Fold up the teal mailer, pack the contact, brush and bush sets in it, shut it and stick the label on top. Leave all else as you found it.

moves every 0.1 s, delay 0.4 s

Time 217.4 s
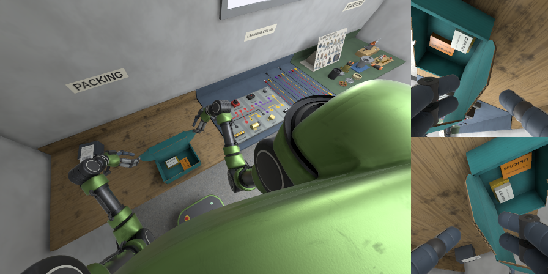C561 R486675365444578473523483404037t500473645i512526647m488526647e541654282 L407674318552578535428518566038t500527645i512473646m488472646e442655222

R495506498t500502500i500498500m500498500 L504506502t500498500i500502500m500503500
R491512496t500505499i500496499m500496499 L508513506t500495499i500503499m500504499
R487517494t500502500i500497500m500497500 L512518509t500498500i500502500m500503500
R487517494500500499500t500505499i500495499m500496499 L513518509t500496500i500503500m500503500
R490513495t500516494i500487496m500487496 L510513507t500485495i500512497m500512497
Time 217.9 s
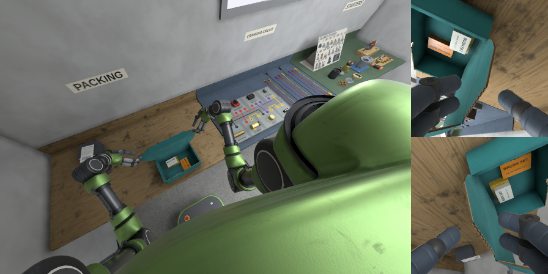C561 R486675365444578473523483404037t500473645i512526647m488526647e540654283 L407675319552578535428517567036t500527645i512474646m488474646e441655223

Rt500502500i500498500m500498500 Lt500499500i500501500m500501500
Rt500511497i500491498m500491498 Lt500489497i500509498m500509498
Rt500495504i500502503m500502503 Lt500504503i500499502m500499502
Rt500500501i500499501m500499501 L500500499t500499500i500501500m500501500
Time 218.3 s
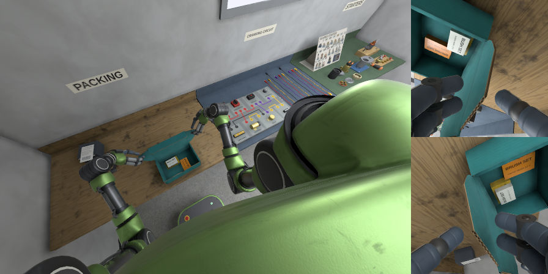C561 R483679364444578473523483404030t500476645i512523646m488523646e540655281 L410679321552578535428518567030t500524645i512476646m488477646e442655222

Rt500507497i500493498m500493498 Lt500492497i500507498m500507498
Rt500498501i500501500m500501500 Lt500503501i500499501m500499501
Rt500500502i500499501m500499501 Lt500501502i500500501m500501501
Rt500499502i500500501m500500501 Lt500503502m500498501
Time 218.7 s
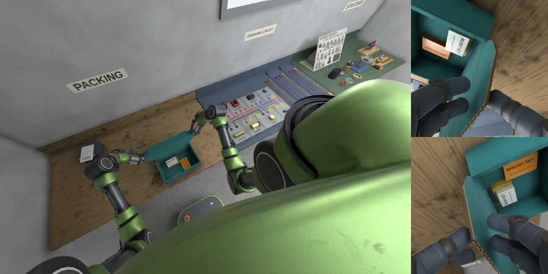C561 R481681363445579473523483404013t500486643i512515645m488515645e540655281 L411681322552578535428517567014t500515643i512484645m488484645e443655221

Rt500510496i500491497m500491497 Lt500491497i500506498m500507498
Rt500500501i500500501m500499500 Lt500500501i500501501m500501501
Ri500502501 Lt500495498i500504499m500504499
Rt500494503m500503502 Lt500493497i500505498m500505498
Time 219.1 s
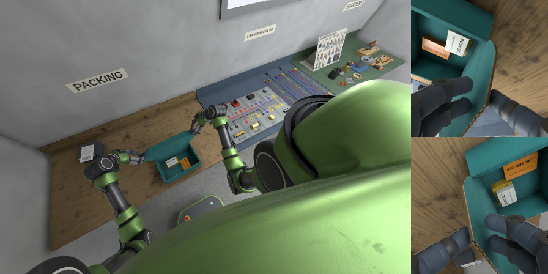C561 R481681363445579473523483404013t500485644i512514646m488515645e540655281 L411681322552578535428517567014t500515644i512484646m488485646e443655221

Rt500500501i500499501m500499501 Lt500488495i500509496m500510496
Rt500505498i500496499m500498499 Lt500482491i500514494m500515493
Rt500503500i500498500m500497500 Lt500479488i500516493m500520490
Rt500507497i500495498m500495498 Lt500482490i500512495m500520491
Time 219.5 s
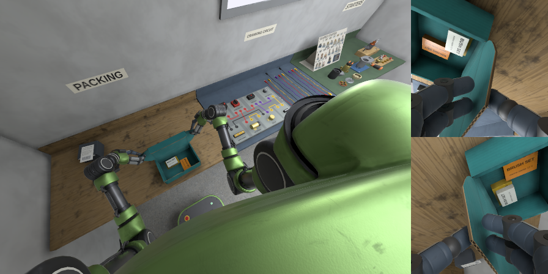C561 R481681363445579473523483404009t500487645i512512646m488513646e540655281 L411681322552578535428517567009t500513644i512486646m488487646e443655221

Rt500512495i500492497m500491497 Lt500481489i500513494m500522490
Rt500520489i500485493m500484493 Lt500479487i500514493m500523489
Rt500523486i500482491m500480490 Li500515493
Rt500523485i500483491m500477488 Lt500478487
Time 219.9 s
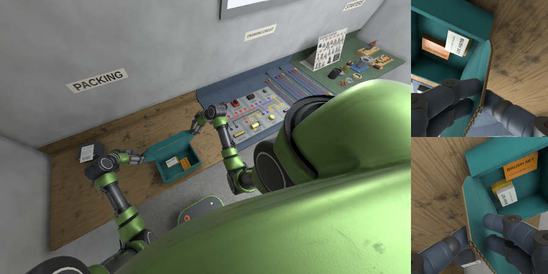C561 R481681363445579473523483404007t500488645i512511646m488512646e540655281 L411682322552578535428517567000t500507642i512494642m488489645e443655221

Rt500523485i500483490m500476487
Rt500524485i500482490
hold
hold
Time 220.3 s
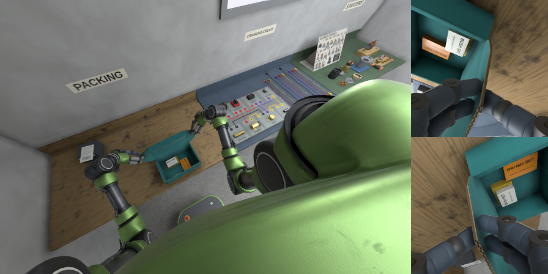C561 R481681363445579472523483404000t500493643i512505644m488510645e540655281 L411681322552578535428517567000t500507642i512494643m488490645e443655221

Li500516492
R502499498500502500500 L501499498500498500500
R504499494499511500500 L504499494500489500500
R506499489498522500500 L507499489499479499500
R506499484498530500500 L511499486499470498500
R506498481498534500500 L513499485499466498500
R504498481498535500500 L515499487499465498500
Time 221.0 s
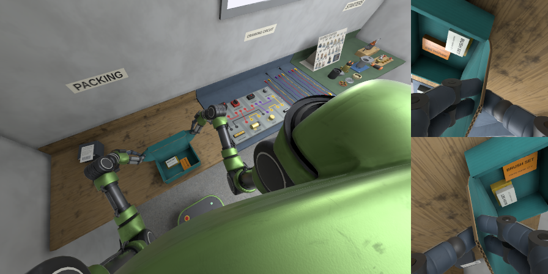C561 R481681363444578473523483404000t500493642i512505644m488510645e540655281 L411681322552578535428517567000t500507642i512495643m488490645e443655221

R502499481498535501500t500523486m500475487 L515499489500465498500m500524488
R499499483498534501500 L516499492500466498500
R497499483498533502500 L516499494500467498500
R496499483498530502500 L516499496501470498500
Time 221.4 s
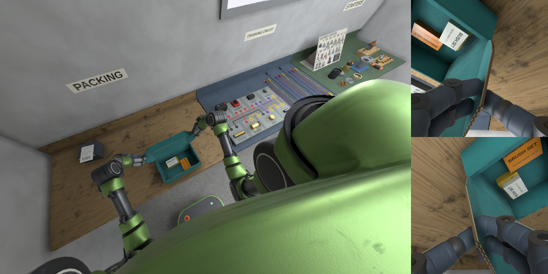C561 R483681359439578487496481402000t500493642i512505643m488510645e543655270 L414681319541578547413519545000t500507642i512495643m488490645e448655212

R494499483498528502500 L516500498501472498500
R492499484498527502500 L517500500501473497500
R491499485498525502500 L517499502501475497500
R490499487498520502500 L517499504502480497500
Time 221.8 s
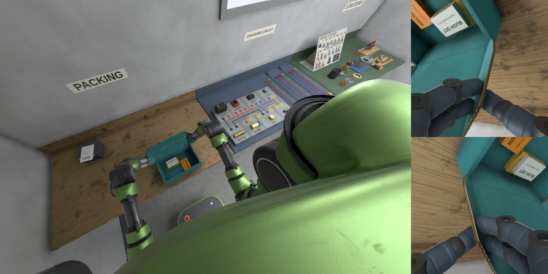C561 R482681355438578509460479411000t500493642i512505643m488510645e548655259 L418681317522578559403521509000t500507642i512495643m488490645e450654203

R488499489499514503500 L516500505502486498500t500479487i500516491
R487499490499508503500 L515500507502492498500
R487500490500504503500t500522487i500480489m500478487 L514500507502496498500
R494503487505502505500 L513503499507498502500t500479488i500519489m500520488
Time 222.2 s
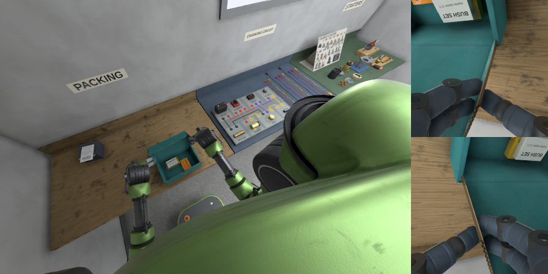C561 R480681350442577527435476428000t500493642i512505644m488509645e553654256 L423681317505577564405524479000t500507642i512495643m488491645e448654202

R502508483512500509500i500478487m500479488 L514508490513500506500
R508512479517500511500 L514512482518501510500t500480489i500522487m500518489
R511514477520499513500i500476486 L515514479520501511500
R511516478521499513500 L514516480521501512500
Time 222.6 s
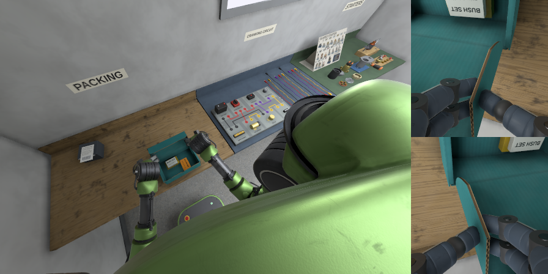C561 R477681347444576534427474437000t500493642i512507645m488507645e554654257 L428681318498576565409526467000t500506641i512492644m488493645e446655203

R510518480521498513500 L513518482521501512500
R509520481521498513500 L512520484521502512500
R509522482520498513500 L512522485521502512500t500481490i500523486m500517490
R509523483520499513500t500521488i500476485m500480488 L511523485521502512500
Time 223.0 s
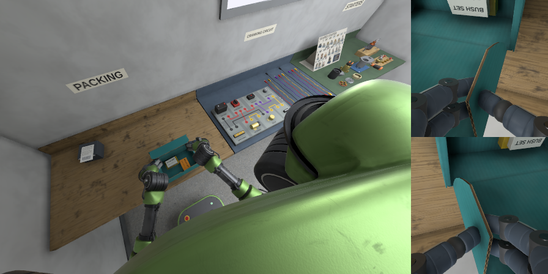C561 R478684342438564546428477435000t500494642i512508645m488506645e566651250 L431684314491564577407523470000t500506641i512491644m488494644e443652192

R509525485521499513500 L509524486521502513500
R509526487521499512500 L507526487521501513500
R509527489521499512500 L505526488521501513500
R508528492521499512500 L504527489521501513500
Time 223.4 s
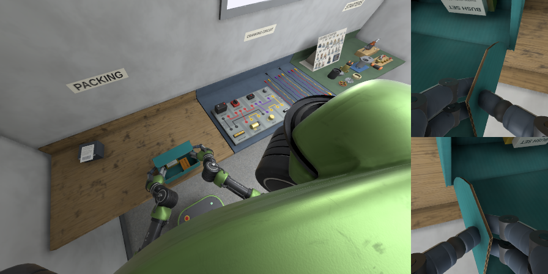C561 R482689337431542558431484430000t500494642i512508645m488507645e579646246 L434689309483542589405517474000t500506641i512491644m488494644e435648183

R507527493520499511500 L502526491519501513500
R505520495515499508500 L502519494514501509500
Rt500520489
hold
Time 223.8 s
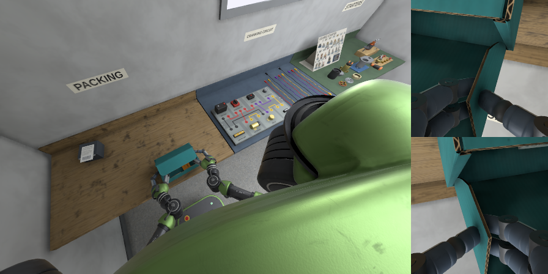C561 R485696333427518565433492427000t500494642i512507645m488507645e582645249 L436697305480518596403509478000t500506641i512492644m488494645e429648186

Lt500481491i500523486m500518490
L500501500
R501502500
Rt500511495i500487493m500489494
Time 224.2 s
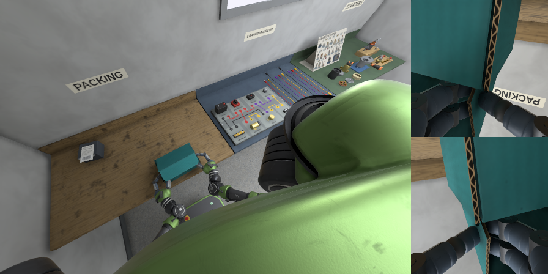C561 R486702331425498566434499425000t500494642i512507644m488507645e577648253 L437703302480498598402502480000t500506641i512492644m488493645e431651192

Rt500499500i500499500m500499500
Rt500498500i500501500m500501500
R501502501t500498500i500503500m500503500 Lt500482490i500524485
Rt500498500i500503500
R501501501m500502500
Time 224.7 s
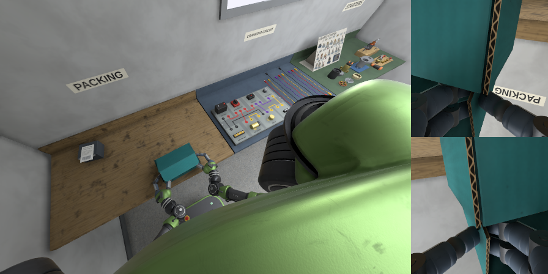C561 R486703331425498566434499425000t500493642i512507645m488507645e577648254 L437703302480497598402502480000t500506642i512492644m488493645e431651192

hold
Rm500501500
Rt500493501i500507501m500507501
Rt500489502i500508501m500508501
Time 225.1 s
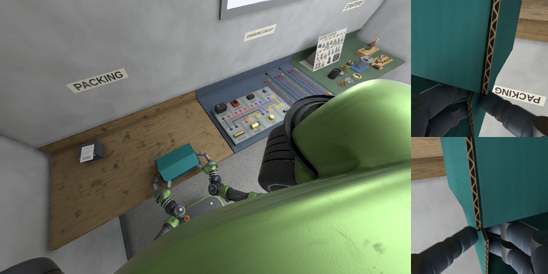C561 R487703331425498566434499425003t500490643i512509645m488510645e576648253 L437703302480497598402502480000t500506642i512492644m488493645e431651193

hold
Rt500495502i500505501m500504501
R504499496m500502500
R511499487
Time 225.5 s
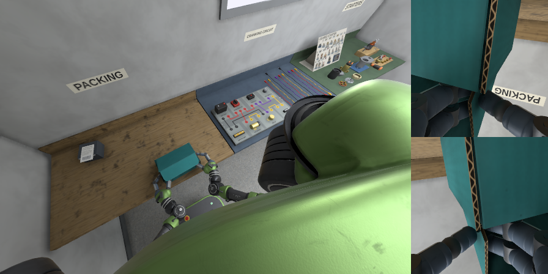C561 R487703331425498566434499425007t500488643i512511645m488512645e576648253 L437703302480497598402502480000t500506642i512492644m488493645e431651193

R520499480m500501500 Lt500483491i500524484m500519489
R529499477
R533497485498503497500
R533494498494510491500
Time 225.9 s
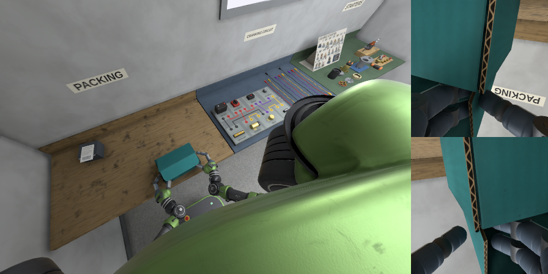C561 R487703331425498566434499425023t500479645i512519646m488519647e577648253 L437703302480497598402502480000t500506642i512493644m488493645e431651193

R530492511488517486500
R528491518483522484500
R525490519478523485500
R521488520475523488500
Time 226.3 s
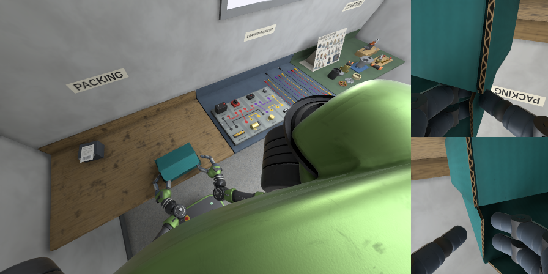C561 R495703325425499567433499425024t500479646i512519647m488519646e585645257 L437703302480497598402502480000t500506642i512493643m488493645e431651193

R512485520472521492500
R500481520471519496500
R490478520470514500500
R483476520470509503500
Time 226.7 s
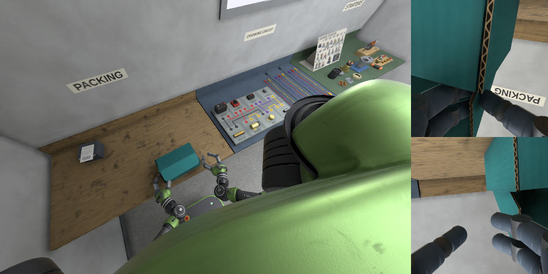C561 R505700329443521579419500441024t500479646i512519647m488519646e591641255 L437703302480497598402501480000t500506642i512493643m488493645e431651193

R480474520471504505500
R479473521473499507500 Lt500483492i500524484
R477476520474493508500
R472482520475487508500
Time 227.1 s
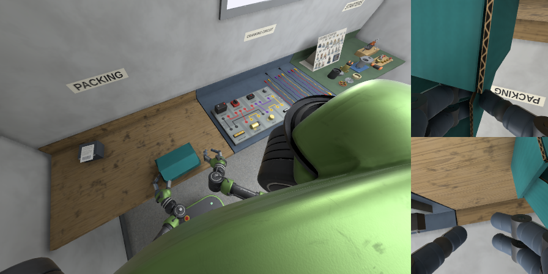C561 R507696336463550578408489463024t500479646i512519647m488519646e585643246 L437703302480497598402501480000t500506642i512493643m488493645e431651193

R463491517476479507500t500501500
R452501516476471507500
R443509513476464506500i500499500m500499500
R438513513476459507500
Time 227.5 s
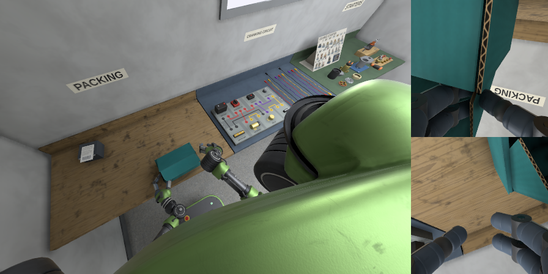C561 R501688342460570559409472471024t500479646i512519647m488519646e569649244 L437703302480497598402501480000t500507642i512493643m488493645e431651193

R436514512475455507500t500503499i500498499
R436515513474451509500t500506498i500496499m500496499
R446515508478458508500t500501500i500499500m500499500
R466516499486473506500
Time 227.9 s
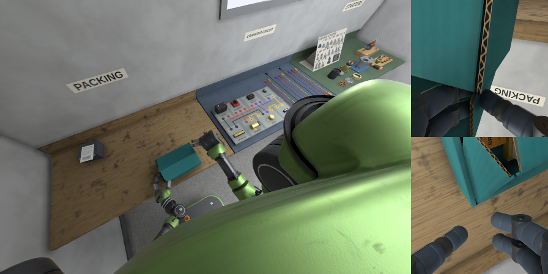C561 R486688347442578525422455457023t500480646i512519647m488519647e552654256 L437703302480497598402501480000t500507642i512493643m488493645e431651193

R485518490 Lt500488496i500521487m500516491
R496520483498496501500 Lt500493498i500517490m500511494
R499517485 L501499498t500496499i500509495m500506497
R500511490 L500499498t500499499i500501500m500501500
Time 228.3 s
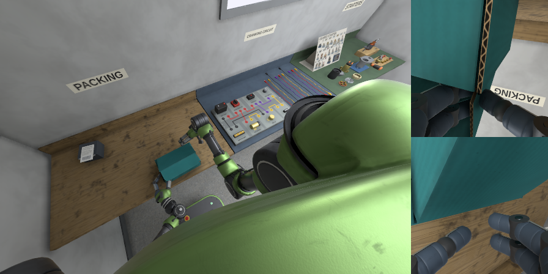C561 R465693350436571471454435440016t500484644i512517646m488517646e536654281 L437703302480497598402502480000t500507642i512493643m488493645e431651192

Lt500501499i500499500m500499500
Lt500502500i500498500m500498500
Rt500499500 Lt500502500
L500500499
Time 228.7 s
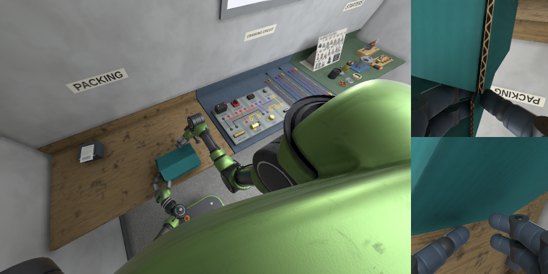C561 R461698346438568460463430439019t500482645i512517646m488517646e534654284 L437703302480497598402502480000t500508643i512493643m488492645e431651192

Li500500499
Rt500497501
Lt500506501i500493501m500493500
Lt500508502i500490502m500492500
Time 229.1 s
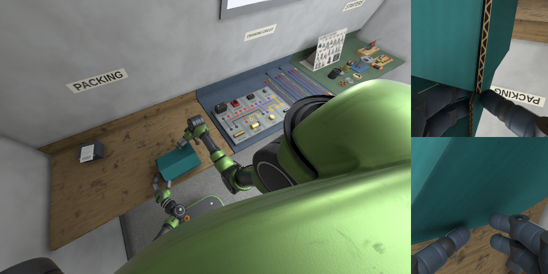C561 R461700345438568460462430439018t500483645i512517646m488517646e535654283 L437703302480497598402501480003t500510642i512490644m488489646e431651192

Rt500497501 Lt500509503i500490503m500492501
Lt500506502i500495502
L503499493t500504501
Rt500496501 L507499483
L509498472
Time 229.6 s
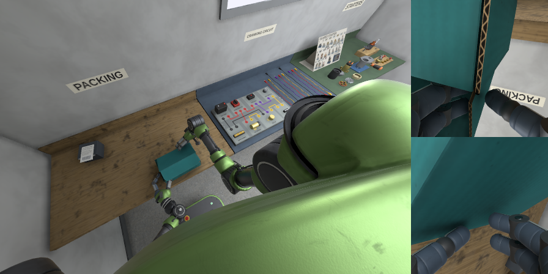C561 R461700345438568460462430439018t500482645i512517646m488517646e535654283 L436703302480497598402501480015t500515644i512484645m488484646e431651192

L507498464
L512497464499501500500t500498500i500501500m500501500
L525496470497502499500t500492497i500506498m500506498
L539495478494504498500t500496500i500504500m500505500
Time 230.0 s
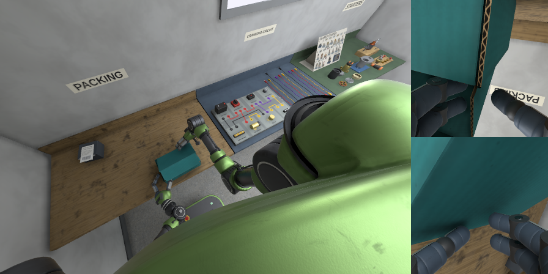C561 R461700345438568460463430439019t500482645i512517646m488517646e535654283 L437703299480497598402502480023t500520645i512480646m488481647e430651192

Rt500496501 L547493484493505497500i500504500
Rt500496502 L548487492493505496500t500494498i500504499m500505499
L546478502493504496500t500500501i500501501m500500501
L544470512494504496500t500493498i500505499m500505498
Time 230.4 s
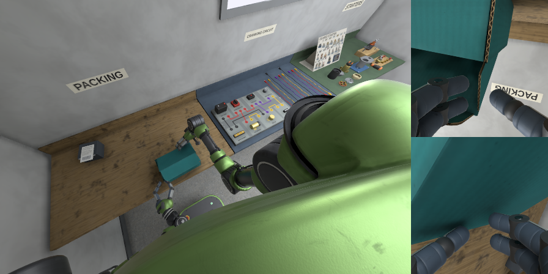C561 R461700345438568460462430439019t500481645i512517646m488517646e535654283 L443702288481499598402502481017t500517644i512483646m488483646e419649194

Rt500495501 L541464519494504497500t500503502i500499501m500498501
L538463526495504497500
L535466532496503498500
L530473539497503499500
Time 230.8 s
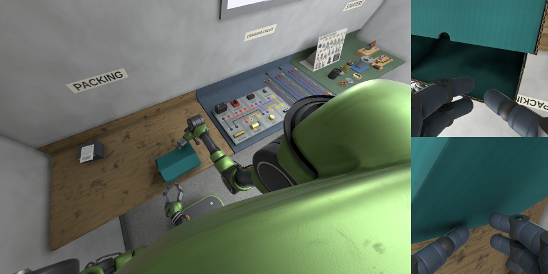C561 R461700345438568460462430439019t500481646i512517646m488517646e535654283 L458698286486508599401505486011t500514644i512486646m488487646e415649203

L524482544
L517494542500501500500
L510506535
L504512523
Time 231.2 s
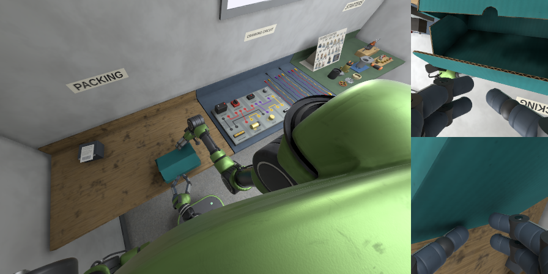C561 R461700345438568460463430439020t500481646i512517646m488517646e535654283 L470687295490515598401507489013t500515645i512486646m488486647e419651204

L501509512
hold
hold
hold
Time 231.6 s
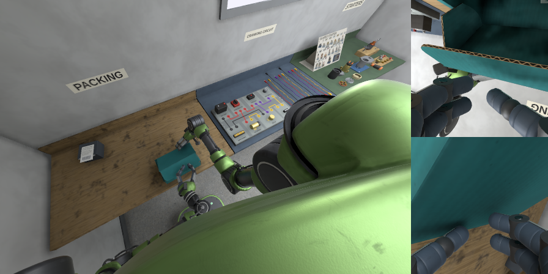C561 R461700345438568460463430439020t500481645i512517646m488517646e534654283 L475685308491515598401507490013t500516646i512486646m488486647e429653205

Rt500496501
hold
L501500499
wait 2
L500503500
R501501498 L500508500
L502515497
L504520494
